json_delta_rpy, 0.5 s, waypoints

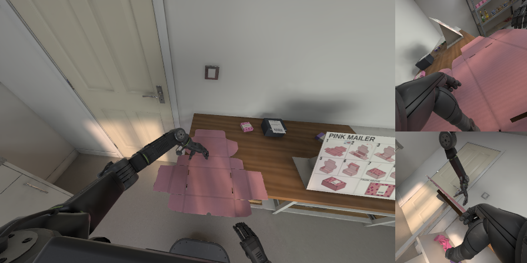R 216 -154 832, 52 33 -79, 66 43 62, 61, tips 13 3 104, 18 76 105, 3 75 105, -10 76 102, -24 77 91. L 534 58 890, -11 -6 -99, -21 98 -4, 81, tips 12 10 103, 18 -87 105, 3 -89 105, -11 -90 102, -23 -86 87. Base. Head 7 46. Camera 132 10 1539, 68 9 -73, 13 -99 0

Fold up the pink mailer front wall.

{"right": {"position": {"x": -29.1, "y": 17.3, "z": -24.9}, "rotation": {"roll": 1.3, "pitch": -1.5, "yaw": 0.7}, "thumb": {"thumb_x": -0.2, "thumb_y": 0.0, "thumb_z": 0.0}, "middle": {"middle_x": 0.0, "middle_y": 0.1, "middle_z": 0.0}, "ring": {"ring_x": 0.0, "ring_y": -0.1, "ring_z": 0.0}, "little": {"little_x": 0.0, "little_y": 0.1, "little_z": 0.2}}, "left": {"position": {"x": -2.2, "y": -16.0, "z": -2.1}, "rotation": {"roll": 0.7, "pitch": 1.7, "yaw": -6.5}, "thumb": {"thumb_x": 0.0, "thumb_y": 0.2, "thumb_z": 0.3}, "index": {"index_x": 0.0, "index_y": -1.0, "index_z": -0.1}, "middle": {"middle_x": 0.0, "middle_y": 0.2, "middle_z": -0.1}, "ring": {"ring_x": 0.0, "ring_y": 0.5, "ring_z": 0.1}, "little": {"little_x": -0.2, "little_y": -1.2, "little_z": -0.8}}, "base": {"forward": 0.0, "left": 0.1, "turn_left": 0.0}}
